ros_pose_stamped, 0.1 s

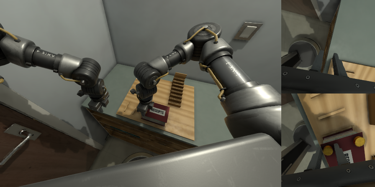R 392 -88 92, 0 0 -100, 82 -58 0, 33. L 451 160 110, 7 12 -99, 87 -50 0, 26. Base. Camera 125 -14 611, 62 -11 -78, -18 -98 0
right_pose: {position: {x: 0.3917, y: -0.0878, z: 0.0921}, orientation: {x: -0.888, y: -0.459, z: 0.000, w: 0.000}}
right_gripper: {position: 0.0335}
left_pose: {position: {x: 0.4508, y: 0.1598, z: 0.1104}, orientation: {x: -0.863, y: -0.501, z: -0.061, w: 0.033}}
left_gripper: {position: 0.0259}
base: {forward: 0.0000, left: 0.0000, turn_left: 0.000}

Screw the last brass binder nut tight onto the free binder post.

right_pose: {position: {x: 0.3910, y: -0.0897, z: 0.0919}, orientation: {x: -0.763, y: -0.646, z: 0.002, w: -0.002}}
left_pose: {position: {x: 0.4506, y: 0.1597, z: 0.1105}, orientation: {x: -0.863, y: -0.501, z: -0.061, w: 0.033}}
